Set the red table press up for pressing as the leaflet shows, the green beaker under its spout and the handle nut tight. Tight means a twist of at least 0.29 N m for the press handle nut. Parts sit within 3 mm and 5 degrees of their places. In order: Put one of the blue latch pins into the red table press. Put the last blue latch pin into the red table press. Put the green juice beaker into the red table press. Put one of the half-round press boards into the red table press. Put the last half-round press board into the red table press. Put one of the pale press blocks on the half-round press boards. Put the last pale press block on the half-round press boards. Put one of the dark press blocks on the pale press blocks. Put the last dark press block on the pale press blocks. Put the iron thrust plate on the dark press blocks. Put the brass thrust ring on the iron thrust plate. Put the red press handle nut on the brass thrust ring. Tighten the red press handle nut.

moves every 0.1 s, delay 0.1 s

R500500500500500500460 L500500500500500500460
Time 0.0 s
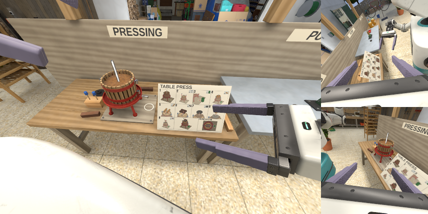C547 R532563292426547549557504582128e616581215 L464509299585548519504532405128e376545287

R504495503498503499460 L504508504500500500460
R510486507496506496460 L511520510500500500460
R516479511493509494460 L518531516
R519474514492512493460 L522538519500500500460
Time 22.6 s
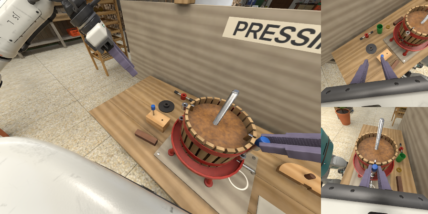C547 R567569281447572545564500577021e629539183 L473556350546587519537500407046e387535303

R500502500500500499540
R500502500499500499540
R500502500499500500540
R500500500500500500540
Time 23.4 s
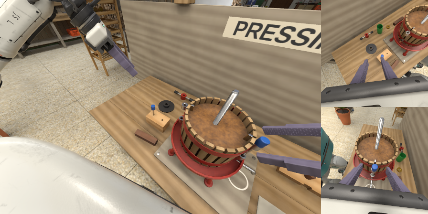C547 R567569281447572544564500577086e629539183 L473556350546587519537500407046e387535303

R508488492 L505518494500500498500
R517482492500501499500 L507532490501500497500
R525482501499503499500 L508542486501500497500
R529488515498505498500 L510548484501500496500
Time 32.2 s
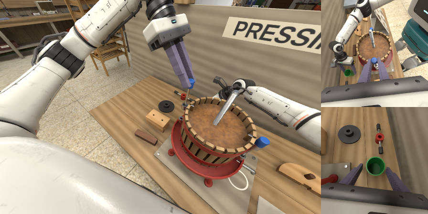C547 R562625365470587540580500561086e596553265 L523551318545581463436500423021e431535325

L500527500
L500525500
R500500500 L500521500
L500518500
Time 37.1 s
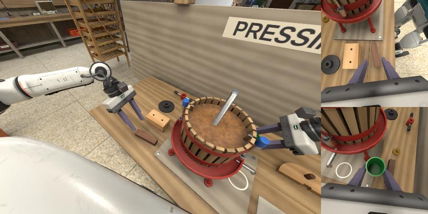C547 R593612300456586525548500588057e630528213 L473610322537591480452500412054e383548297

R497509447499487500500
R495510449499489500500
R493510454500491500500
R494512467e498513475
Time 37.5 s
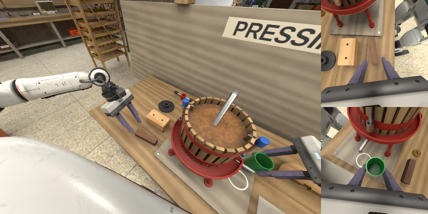C547 R593616278453587516531499595057e631533196 L470614322536591480453499412054e382548296

R497514482499498500500 L500500500501500500500
R499510493
R499503498
hold
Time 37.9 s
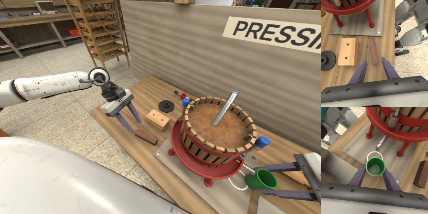C547 R591621268452587513526500597057e630536189 L470614322536591481453500412054e382547296

hold
R493500503
R486501504
R484501505500499500500
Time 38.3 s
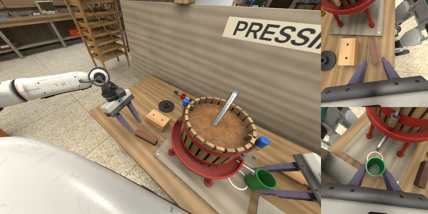C547 R589621268452587513526500596057e630536189 L470614322536591481453500412054e382547296

R484500504
R484500505500500501500
R484500504
R488502503
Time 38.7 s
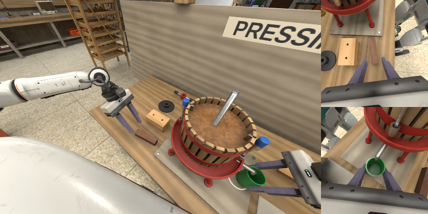C547 R582621270452587512525500597057e631536193 L470614322536591481453500412054e382547296

R493503502
R496502501
hold
hold
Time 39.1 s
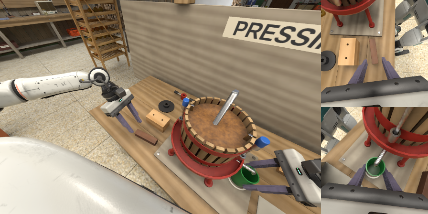C547 R579622271452587513526500597057e631536196 L470614322536591481453500412054e382547296

hold
R500501500500500500517
hold
hold
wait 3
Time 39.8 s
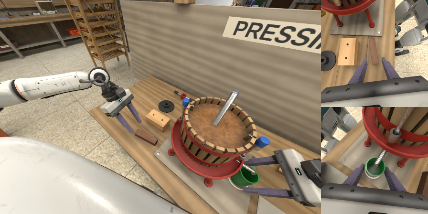C547 R579622271452587513526500597074e631536196 L470614322536591481453500412054e382547296

R504494499
R510483497
R514474496
R516471495
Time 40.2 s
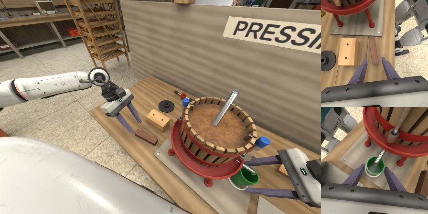C547 R581619271452586513526500597074e631536193 L470614322536591481453500412054e382547296

R519473498500503500500
R524477502499508499500
R527483505499513499500
R528488507499516498500
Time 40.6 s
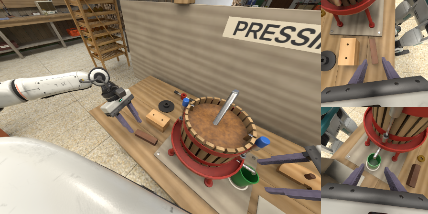C547 R589607270453587516531500595074e630535186 L470614322536591481453500412054e382547296

R528492506498518498500
R528493506499518498500
R528494505499518498500
R527496504498518498500
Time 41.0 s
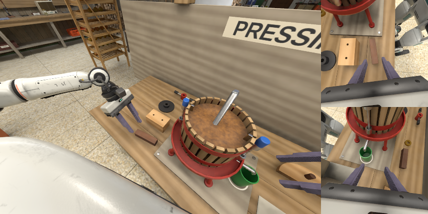C547 R602603273461588526555500584074e629536180 L470614322536591481453500412054e382547296

R526497504498518498500
R526498503498518498500
R525498502498518498500
R524499501499518498500
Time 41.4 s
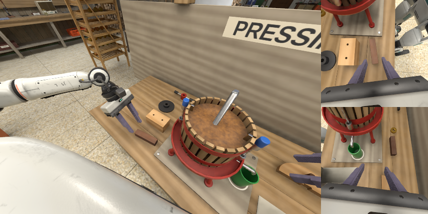C547 R613601274471590532576501565074e628537177 L470614322536591481453500412054e382547296

R523501500499518498500
R522502499498518498500
R521503498497519499500
R520504498497519499500
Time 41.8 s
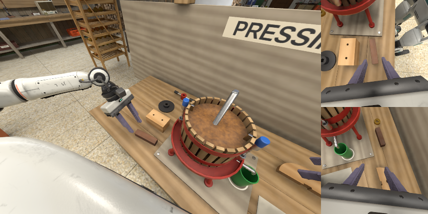C547 R624601274483592537591500542074e627538175 L470614322536591481453500412054e382547296

R520504497498518499500
R519505497498518499500
R517505497498518499500
R516505497497518500500
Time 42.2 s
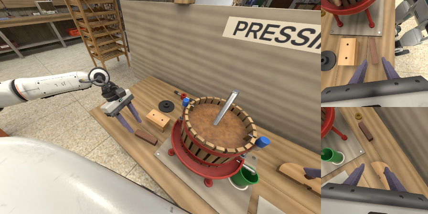C547 R633603273494593536599500514074e626538174 L470614322536591481453500412054e382547296

R515506497497518500500
R514507497498518500500
R513506496498518500500
R512506496497518500500
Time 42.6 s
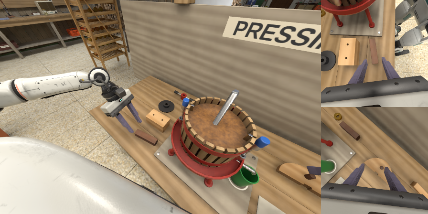C547 R639606272504594533599501487074e627538175 L470614322536591481453500412054e382547296

R510506497497518500500
R509506498498518501500
R509506498498518501500
R508506497498518501500
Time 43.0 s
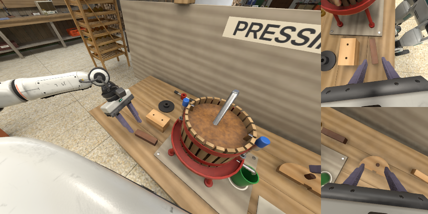C547 R644608270511596527592500460074e628537178 L470614322536591481453500412054e382547296

R506505498498516501500
R504504499499513501500
R502503499499508500500e501495505 Le500500501
hold
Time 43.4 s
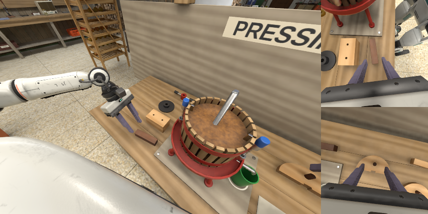C547 R647611270516596521579501439074e629537181 L470614322536591481453500412054e382547296

R500499501
R500500500500500500500
hold
R501507501500500500470
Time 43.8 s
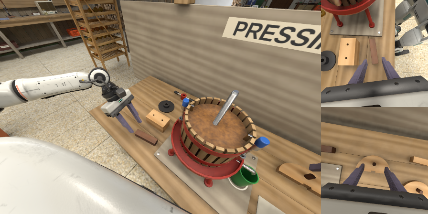C547 R647611269517596520578500437074e629536182 L470614322536591481453500412054e382548296

R503519504
R504528506
R504529507
R504526505
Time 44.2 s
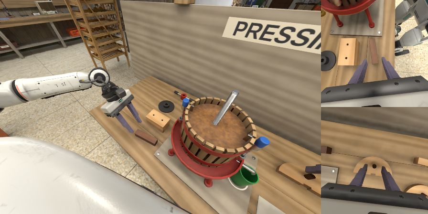C547 R648620271516597520578500437044e630536185 L470614322536591481453500412054e382548296

R504521504
R502514503
R501506502
hold
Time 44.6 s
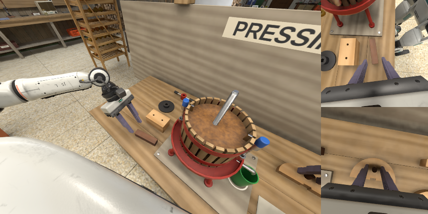C547 R649628273517597520578500437044e630537189 L470614322536591481453500412054e382548296

hold
hold
R500500500500500500460
R500500500500500500460
R500500500500500500460
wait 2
R499500500500500500472
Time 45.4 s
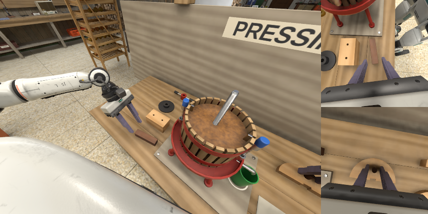C547 R650628273517597520578500437028e631537189 L470614322536591481453500412054e382548296

hold
R500500500
R499493500
R497480501
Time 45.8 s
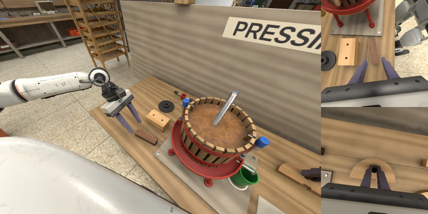C547 R649628273517597520578500437017e631537189 L470614322536591481453500412054e382548296

R490466505
R481458510
R475456513
R473456514500500501500e500486509
